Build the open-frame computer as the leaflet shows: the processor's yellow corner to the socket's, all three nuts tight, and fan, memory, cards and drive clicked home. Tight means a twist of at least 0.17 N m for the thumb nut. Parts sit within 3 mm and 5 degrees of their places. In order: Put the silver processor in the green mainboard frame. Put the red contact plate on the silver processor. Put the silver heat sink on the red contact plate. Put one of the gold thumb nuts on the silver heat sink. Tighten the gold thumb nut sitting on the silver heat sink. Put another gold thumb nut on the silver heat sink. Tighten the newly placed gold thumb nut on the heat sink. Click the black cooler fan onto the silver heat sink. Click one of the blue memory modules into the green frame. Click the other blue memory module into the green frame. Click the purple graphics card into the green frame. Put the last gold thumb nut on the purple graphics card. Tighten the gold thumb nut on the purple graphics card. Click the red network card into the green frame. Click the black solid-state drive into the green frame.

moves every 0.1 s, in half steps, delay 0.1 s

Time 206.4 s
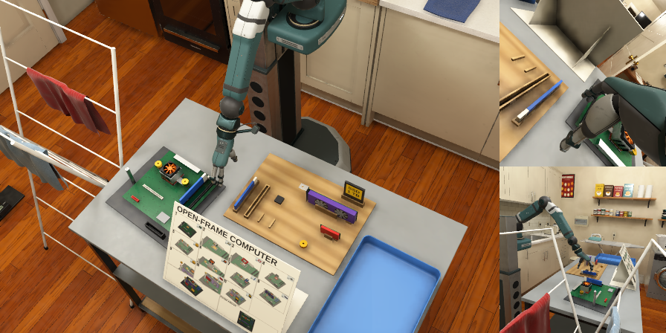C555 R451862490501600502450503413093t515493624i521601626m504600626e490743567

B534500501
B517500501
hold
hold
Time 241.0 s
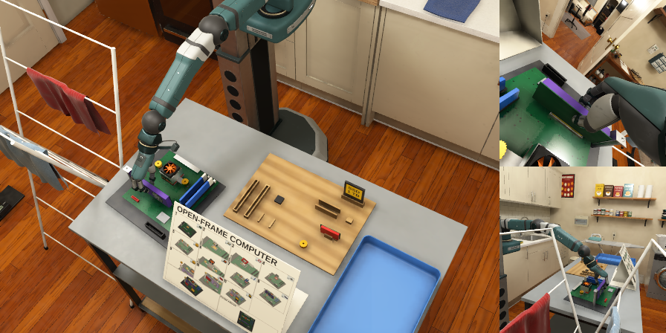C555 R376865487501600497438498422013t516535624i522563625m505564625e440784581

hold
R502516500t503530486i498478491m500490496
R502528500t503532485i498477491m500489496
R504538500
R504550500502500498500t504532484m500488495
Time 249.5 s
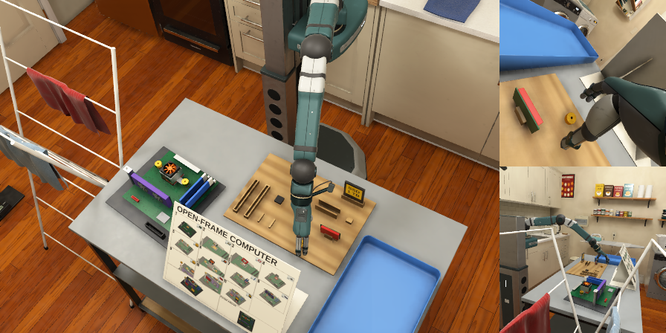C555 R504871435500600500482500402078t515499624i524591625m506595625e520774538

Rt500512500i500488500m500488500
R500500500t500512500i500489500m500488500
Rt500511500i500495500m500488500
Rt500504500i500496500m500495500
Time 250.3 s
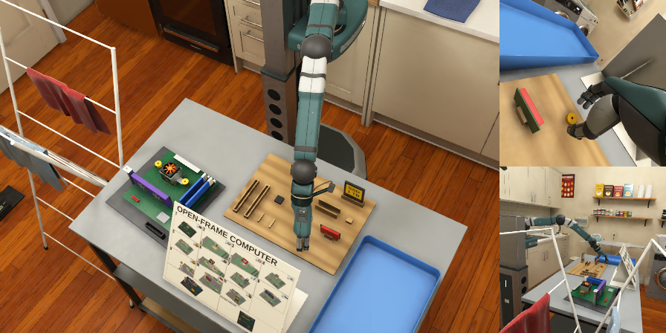C555 R505871435500600500482500402037t516521624i523573625m506574624e520774538

Rt501511498i500494499m500494499
R500508500t499496501i500503501m500502501
R498522500i500504501
R498530502
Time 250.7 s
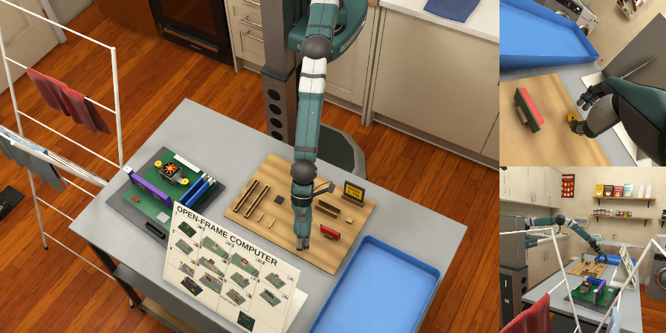C555 R504873435500600500482500402037t515521624i524574625m506574625e520775538

R498528502
R500524500t500499500
R500524500
R500518500
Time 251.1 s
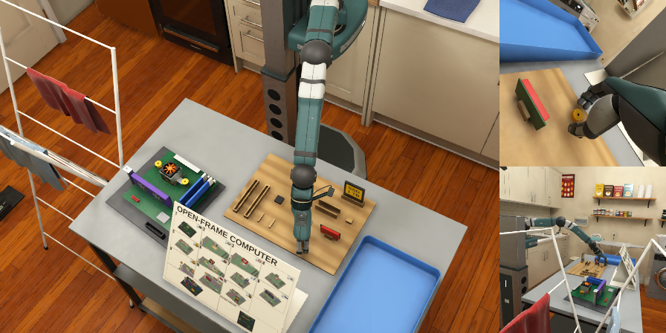C555 R504879435500600501482501402041t515519624i524575626m506575625e520779537

hold
hold
Rt500501500i500498500m500499500
R500500500t500505500i500495500m500496500
Ri500495500
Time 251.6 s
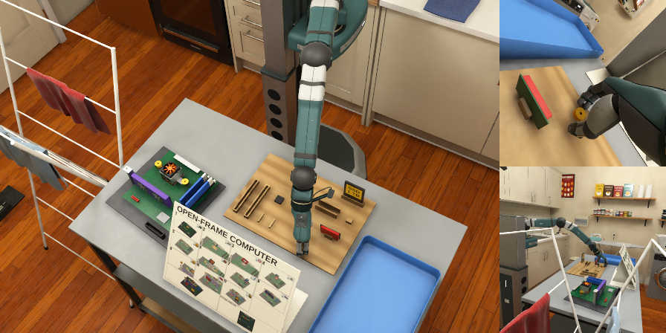C555 R504880435500600500482500402040t515519624i524574626m506574625e520780537

Rt500504500i500495500m500496500
Rt500504500i500495500m500496500
Rt500504500i500495500m500496500
Rt500504500i500494500m500496500
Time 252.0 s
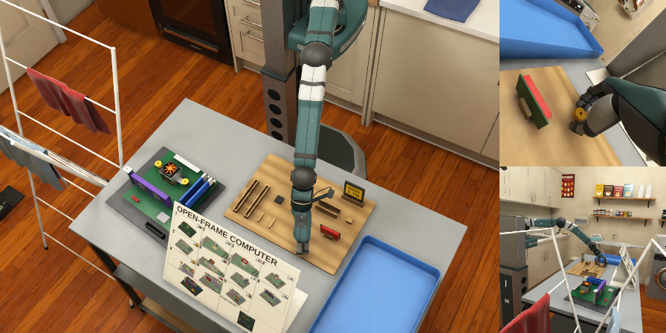C555 R504880435500600500482500402028t515525624i524567626m506569625e520780537

Rt500504500i500494500m500496500
Rt500504500i500494500m500496500
Rt500504500i500494500m500495500
Rt500499500i500499500m500498500
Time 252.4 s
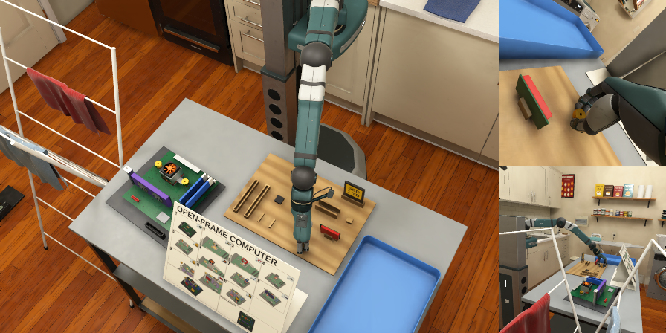C555 R504880435500600500482500402019t515528625i524561626m506564625e520780537

Rt501504499i499498499
Rt501509497i499496498m500498498
Rt501513497i499495498m500497498
Rt501511497
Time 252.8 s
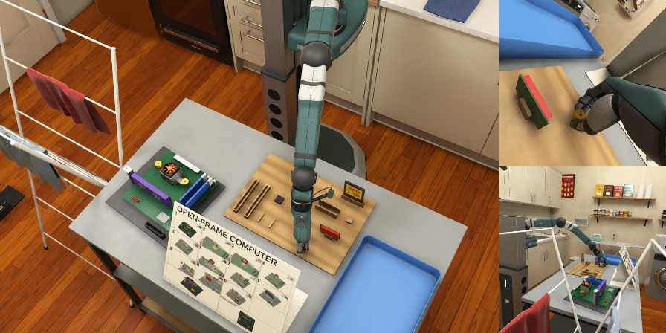C555 R504880435500600500482500402018t515529624i524560626m506564625e520780537

Ri499494498m500496498
hold
Rm500495499
hold
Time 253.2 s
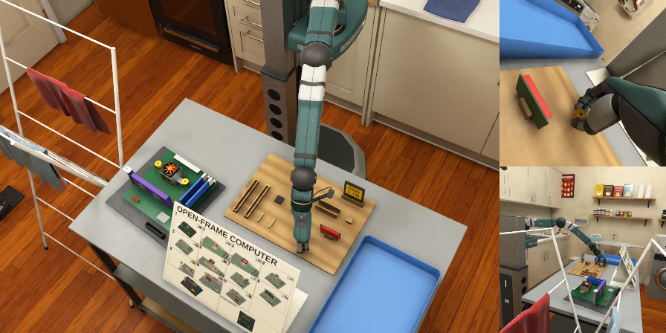C555 R504880435500600500482500402017t515530624i524560625m506564625e520780537

hold
R500490500
R500474500
R492460500500502500500
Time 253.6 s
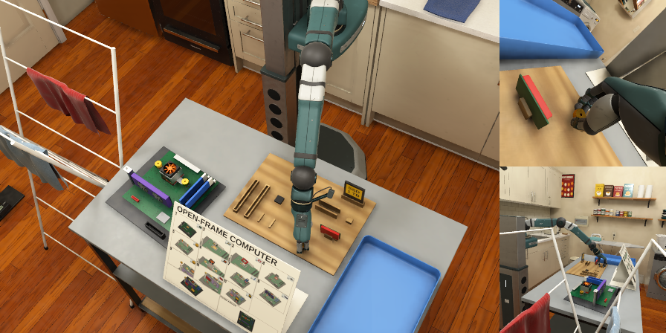C555 R504879435500600500482500402017t515530624i524560625m506564625e520778537

R480456500500504500500
R460456501500506500500
R442452503500508500500
R426448505500512500500
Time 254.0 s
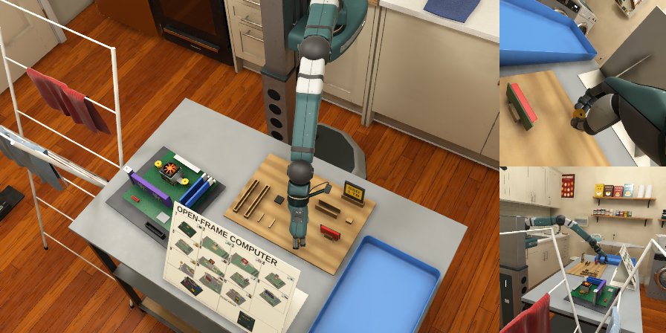C555 R499870435500600500479500402017t515530624i524560625m506564625e517773539

R418444506500512500500
R418446508500512500500
R420448509502512500500
R430452509500510500500
